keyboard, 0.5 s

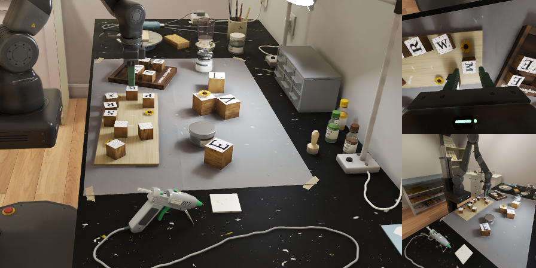R -198 685 1550, 0 100 0, -9 0 100, 46. Base. Camera 764, 2 49 87, 100 -5 0

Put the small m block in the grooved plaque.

> d1 f36
